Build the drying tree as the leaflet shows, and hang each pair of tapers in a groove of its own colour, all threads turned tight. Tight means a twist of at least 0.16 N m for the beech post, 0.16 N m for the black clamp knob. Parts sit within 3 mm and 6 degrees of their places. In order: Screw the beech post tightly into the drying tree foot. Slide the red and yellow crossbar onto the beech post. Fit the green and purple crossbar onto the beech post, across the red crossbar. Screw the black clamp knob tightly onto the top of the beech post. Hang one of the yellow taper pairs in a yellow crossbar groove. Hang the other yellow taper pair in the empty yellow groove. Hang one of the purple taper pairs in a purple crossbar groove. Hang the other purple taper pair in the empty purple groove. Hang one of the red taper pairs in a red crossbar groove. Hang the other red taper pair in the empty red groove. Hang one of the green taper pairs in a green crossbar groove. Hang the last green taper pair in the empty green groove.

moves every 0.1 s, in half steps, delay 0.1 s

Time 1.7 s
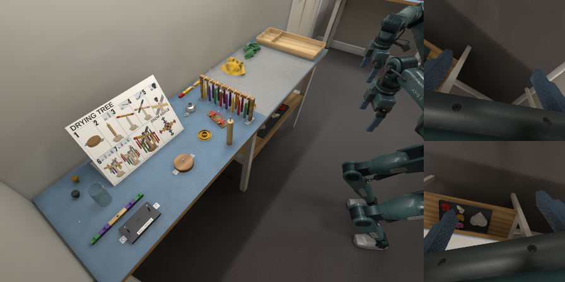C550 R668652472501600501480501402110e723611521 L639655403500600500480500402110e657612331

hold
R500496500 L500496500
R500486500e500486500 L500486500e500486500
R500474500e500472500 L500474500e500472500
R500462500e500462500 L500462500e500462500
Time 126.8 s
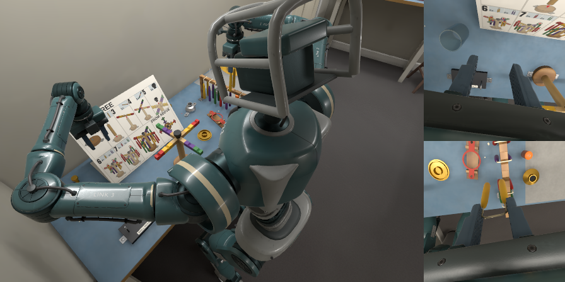C550 R516641469500600500551500586033e592598458 L398653374500600500569500572046e412607301

R441488419500462500500e446472504
R441488417498462500500e440468501
R441486417500462500500
R443486419500462500500
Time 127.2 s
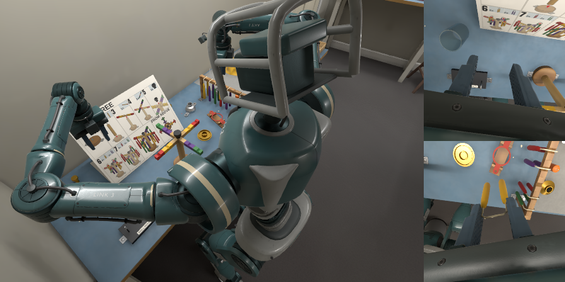C550 R504639451501600500525500597033e580592459 L398653374500600500569500572046e412606301

R443486419498462500500
R441486419500462502500
R441486417500462502500e424476484
R443486419500462500500e423474478
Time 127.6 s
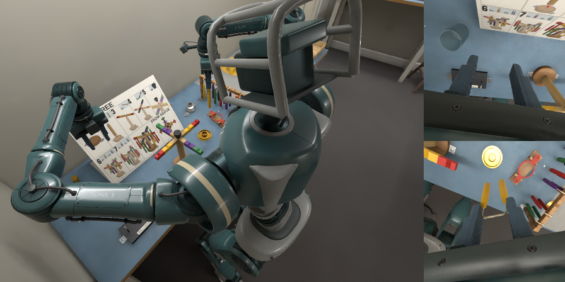C550 R491636433500600500495500600033e565587458 L398653374500600500569500572046e412607301

R442486421500462500500e420478473
R441486419500462500500e419484469
R441486417498462500500e420488465
R441488419498462502500e421490459
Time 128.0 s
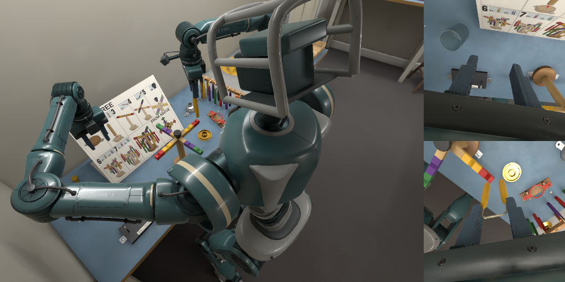C550 R478633415501600500467500594033e547582452 L398653374500600500569500572046e412606301

R441490419500462502500
R441492419500462500500
R443496419500462500500
R443500419500462502500
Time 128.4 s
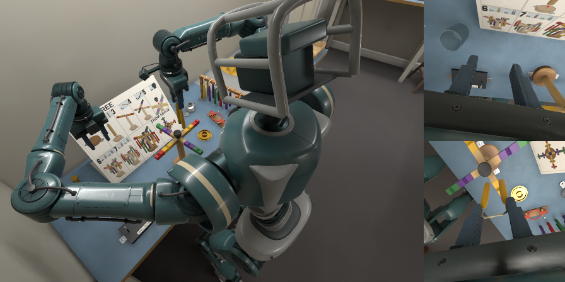C550 R465631397501600500442501581033e529581442 L398653374500600500569500572046e412606301

R446506424500464502500
R456520441500468502500
R472532461500474500500
R486524482500486500500
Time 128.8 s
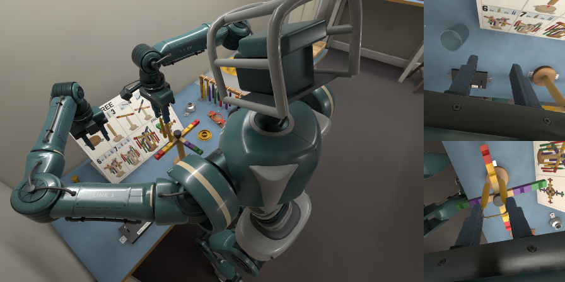C550 R455634383501600500423501563033e515583431 L398653374500600500569500572046e412606301

hold
hold
R502500500
R500502500
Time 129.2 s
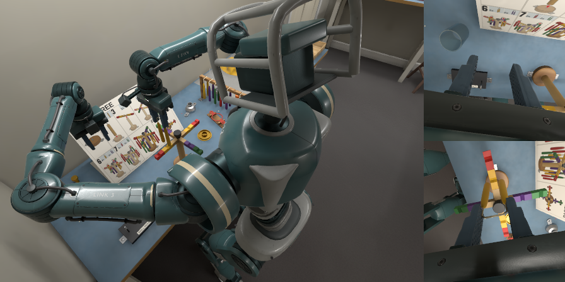C550 R454636381501600500420501560033e513585429 L398653374500600500569500572046e412606301

R500508498500500502500
R501514496500498502500
R501516496
R500514498
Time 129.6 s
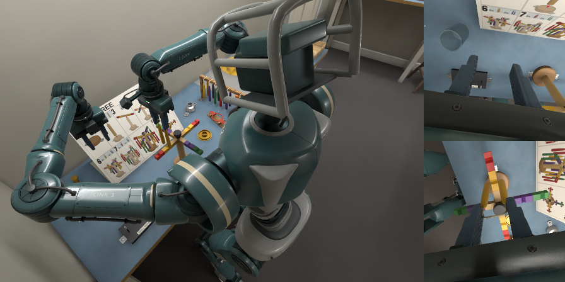C550 R454638381500600500420500560033e513586429 L398653374500600500569500572046e412606301

R500514500
R500516500
R500528500
R500544500
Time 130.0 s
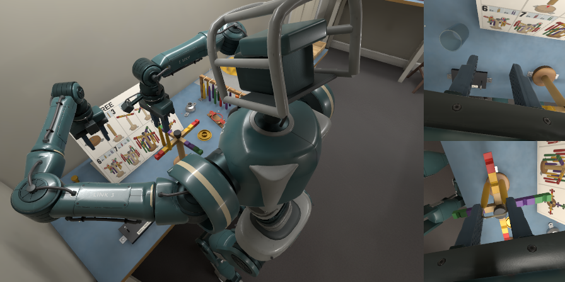C550 R454642381500600500420500560033e512587430 L398653374500600500569500572046e412606301

R502564500
R502578498e494528509
R502584500
R500582500
